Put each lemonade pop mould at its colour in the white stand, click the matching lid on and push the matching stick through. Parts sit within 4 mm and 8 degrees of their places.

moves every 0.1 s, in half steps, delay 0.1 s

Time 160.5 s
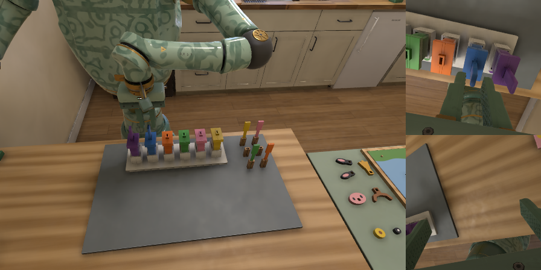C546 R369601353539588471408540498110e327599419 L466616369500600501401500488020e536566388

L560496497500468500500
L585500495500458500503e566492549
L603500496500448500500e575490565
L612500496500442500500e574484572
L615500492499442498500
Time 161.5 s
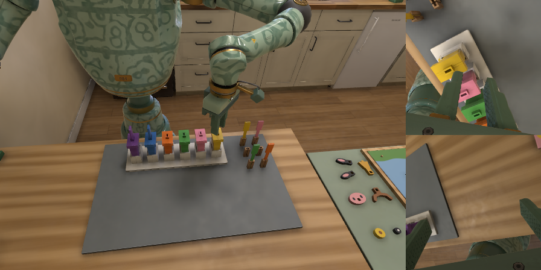C546 R369601353539588471408540498110e327600419 L525616365499600501460500408028e567556422

L616502494501442497500
L611506494501444497500
L605520495499448498500
L592534496499454498500
L565536497499468498500
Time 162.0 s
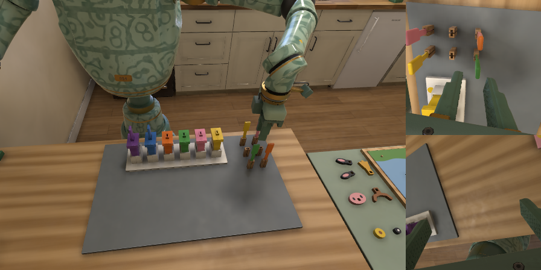C546 R369601353539588471408540498110e327600419 L553621363499600501507501400028e571553432

L539528498499480498500
L515514500499492498500
hold
hold
hold
hold
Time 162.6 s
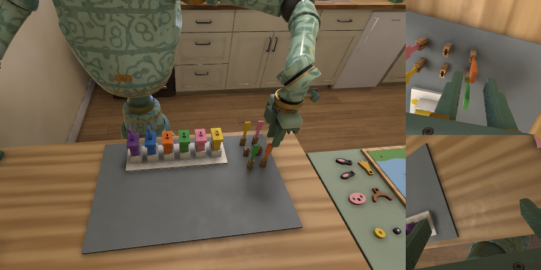C546 R369601353539588471408540498110e327600419 L556624363500600500513500401028e571554433

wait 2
L498508501
L498518501
L500532500503500501500
L501540502
L500536500
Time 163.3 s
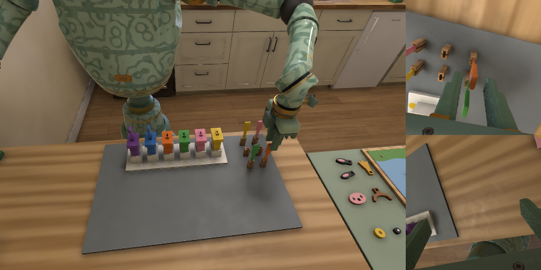C546 R369601353539588471408540498110e327600419 L556631363499600502513502401028e570556431

L500524500
L501510502
hold
hold
hold
L500500500500500500473
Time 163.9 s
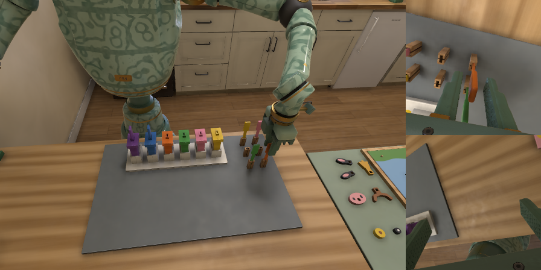C546 R369601353539588471408540498110e327600419 L556634363499600501513502401028e570557430

hold
hold
hold
L498490501
L500478500
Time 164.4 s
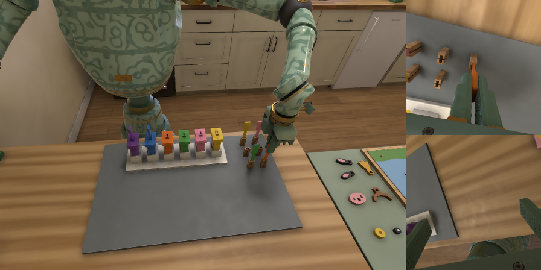C546 R369601353539588471408540498110e327600419 L556633363499600502513502401006e570557431

L500456500
L500428500
L500406500
L500394500
L492402501500504500500
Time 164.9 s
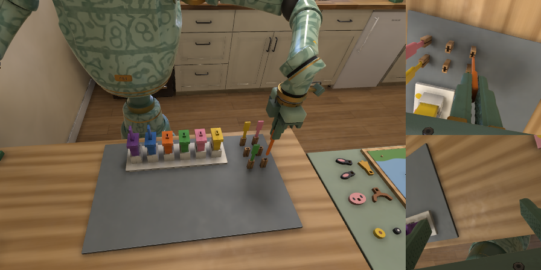C546 R369601353539588471408540498110e327600419 L556613363499600501513501401006e571551433

L477422503500512500500
L452448506501528502500
L420474507501548502500
L394490508500562500500
L378496511500570500500
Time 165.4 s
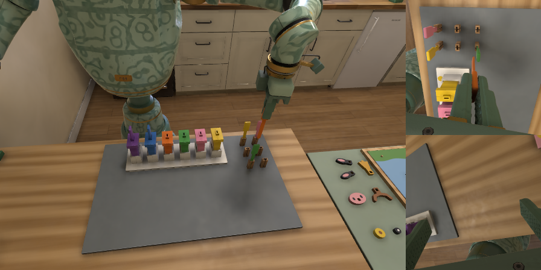C546 R369601353539588471408540498110e327600419 L539601365500600501479500402006e570550430

L370498512501574502500
L370500512501574502500
L370500512501574502500
L371500511501574502500
L370500512501574502500
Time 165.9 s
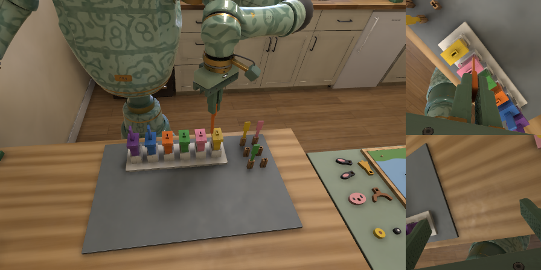C546 R369601353539588471408540498110e327599419 L504600368500600501420501440006e562555411

L374498512499572503500
L391502511499562503500
L421508509499546503500
L452514506501528502500
L477522503500512500500
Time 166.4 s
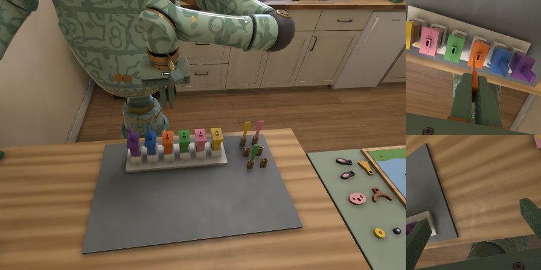C546 R369601353539588471408540498110e327599419 L479602371500600501401500486006e547559394

L494520501
hold
L501500502
hold
hold
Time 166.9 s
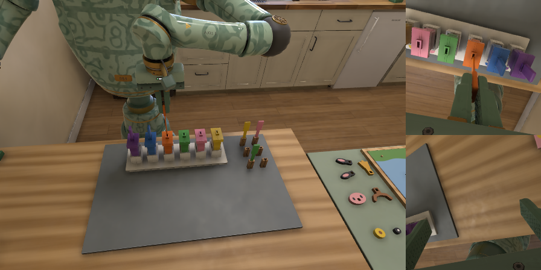C546 R369601353539588471408540498110e327600419 L478605371500600500401500487006e546561394

hold
hold
L502500499
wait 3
L501500502500502500500
L501504502
L500508500
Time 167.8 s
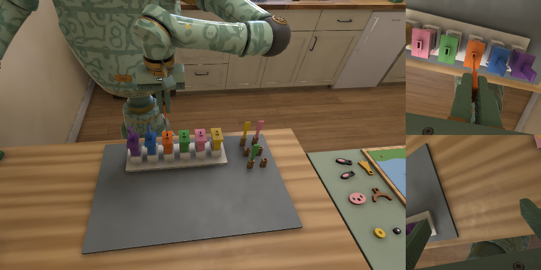C546 R369601353539588471408540498110e327600419 L478605371500600500401500488006e546561394

L500510500
L501510502
L501510502
L501510502
hold
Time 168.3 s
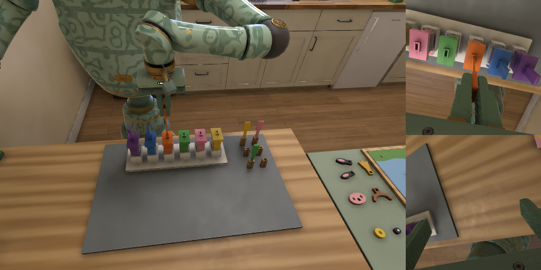C546 R369601353539588471408540498110e327600419 L478608371500600500401500488006e546563395

hold
hold
L498516501
L498536501
L500552500e496544515
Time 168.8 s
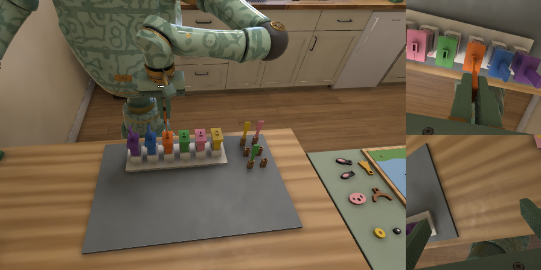C546 R369601353539588471408540498110e327600419 L478612371500600501401500488006e546566395

L503562501
L501556502500500500500
L499542503
L500524500
L500512500
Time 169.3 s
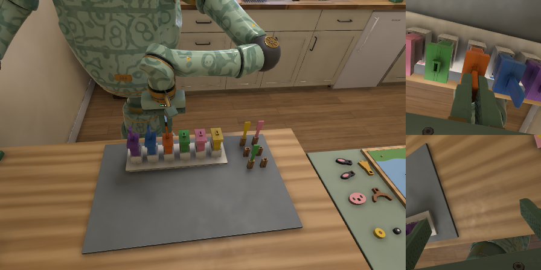C546 R369601353539588471408540498110e327599419 L478625371500600501401500488006e545576399

hold
L501502502
hold
hold
L500500500
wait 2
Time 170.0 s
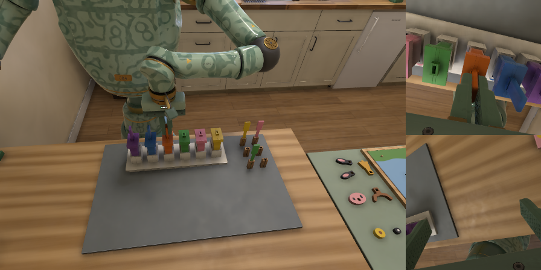C546 R369601353539588471408540498110e327600419 L478626371500600501401500488006e545576399

hold
L501500502500500500514
hold
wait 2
L500494500
L500482500
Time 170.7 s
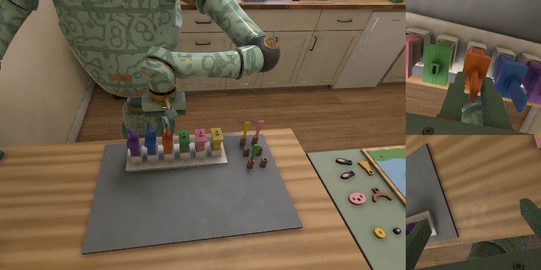C546 R369601353539588471408540498110e327599419 L478626371500600501401500488020e545576399

L498468501
L498454501
L504454500500504500500
L519470498500512500500
L540490495500526500503
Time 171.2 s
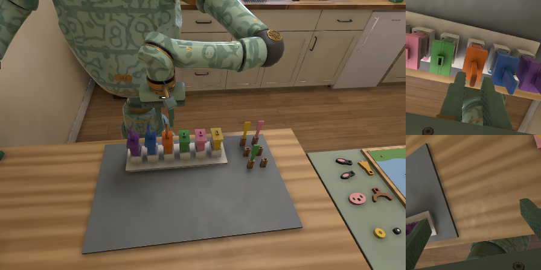C546 R369601353539588471408540498110e327599419 L479616371500600500400500490020e547569398

L568498490500546500500
L591500488500560500504e548506559
L606500488500570500500e551504571
L616500485500578500503e550496572
L618500485500580500500
